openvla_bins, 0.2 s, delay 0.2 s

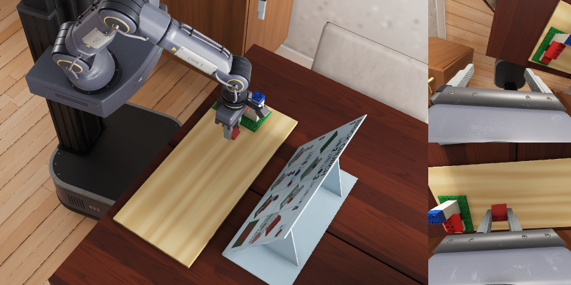R 48 -34 1585, -3 59 80, -53 67 -52, 31. L 160 -420 1734, -3 59 81, -36 75 -56, 110. Base. Camera 1391, 3 -59 -81

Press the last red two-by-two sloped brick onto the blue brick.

144 102 145 128 130 131 0 128 128 128 128 128 128 255 128 128 128
